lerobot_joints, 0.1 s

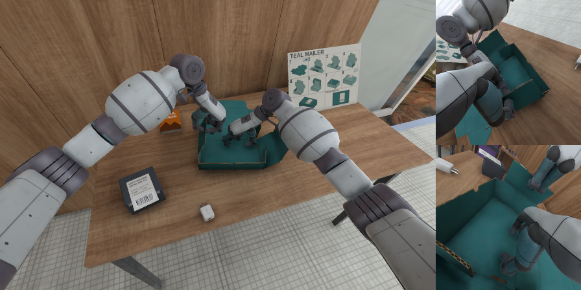R joints 68 22 -42 72 78 -80 -66, 774 -63 811, 2 4 -100, -6 100 4, 37, tips 22 19 139, 23 98 144, 9 54 93. L joints 77 27 -51 88 70 -91 -40, 735 70 924, 0 28 -96, -5 96 28, 0, tips 25 -37 134, 29 -57 131, 9 -55 79. Torso joints 486. Base. Head 2 48. Camera 187 3 1450, 68 3 -74, 4 -100 0
{"right_j1.pos": 67.7, "right_j2.pos": 22.3, "right_j3.pos": -41.7, "right_j4.pos": 71.5, "right_j5.pos": 78.0, "right_j6.pos": -79.9, "right_j7.pos": -66.4, "right_grip.pos": 31, "right_thumb_x.pos": 22.4, "right_thumb_y.pos": 18.5, "right_thumb_z.pos": 139.5, "right_index_x.pos": 22.5, "right_index_y.pos": 97.8, "right_index_z.pos": 143.7, "right_middle_x.pos": 8.6, "right_middle_y.pos": 54.3, "right_middle_z.pos": 92.5, "left_j1.pos": 77.3, "left_j2.pos": 26.8, "left_j3.pos": -51.4, "left_j4.pos": 87.8, "left_j5.pos": 70.0, "left_j6.pos": -90.8, "left_j7.pos": -40.1, "left_grip.pos": 0, "left_thumb_x.pos": 25.4, "left_thumb_y.pos": -37.4, "left_thumb_z.pos": 134.1, "left_index_x.pos": 29.4, "left_index_y.pos": -56.7, "left_index_z.pos": 131.4, "left_middle_x.pos": 8.6, "left_middle_y.pos": -55.5, "left_middle_z.pos": 79.2, "t1.pos": 486.0, "forward.pos": 0.0, "left.pos": 0.0, "turn_left.pos": 0.0, "pan.pos": 2.3, "tilt.pos": 47.6}

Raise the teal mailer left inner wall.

{"right_j1.pos": 67.8, "right_j2.pos": 21.7, "right_j3.pos": -43.0, "right_j4.pos": 70.4, "right_j5.pos": 76.4, "right_j6.pos": -79.6, "right_j7.pos": -66.4, "right_grip.pos": 37, "right_thumb_x.pos": 22.4, "right_thumb_y.pos": 17.2, "right_thumb_z.pos": 140.0, "right_index_x.pos": 21.5, "right_index_y.pos": 106.8, "right_index_z.pos": 145.7, "right_middle_x.pos": 8.6, "right_middle_y.pos": 54.4, "right_middle_z.pos": 92.4, "left_j1.pos": 75.4, "left_j2.pos": 29.3, "left_j3.pos": -48.3, "left_j4.pos": 87.9, "left_j5.pos": 73.7, "left_j6.pos": -89.0, "left_j7.pos": -43.9, "left_grip.pos": 0, "left_thumb_x.pos": 25.4, "left_thumb_y.pos": -40.4, "left_thumb_z.pos": 133.1, "left_index_x.pos": 30.4, "left_index_y.pos": -54.7, "left_index_z.pos": 130.4, "left_middle_x.pos": 8.6, "left_middle_y.pos": -55.5, "left_middle_z.pos": 79.1, "t1.pos": 485.0, "forward.pos": 0.0, "left.pos": 0.1, "turn_left.pos": 0.0, "pan.pos": 2.4, "tilt.pos": 47.6}
